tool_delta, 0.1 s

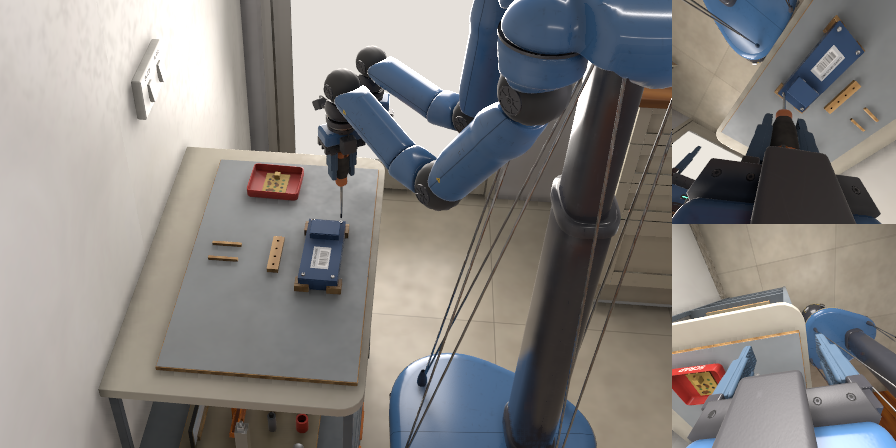R 89 1367 1845, 0 100 0, 100 0 -10, 86. L 16 1258 1571, 0 100 0, -92 0 -39, 33. Base. Camera 1468, 0 67 74, 100 0 0

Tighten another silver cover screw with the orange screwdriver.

R500500500500500500500 L499500503500500499467 B500500500
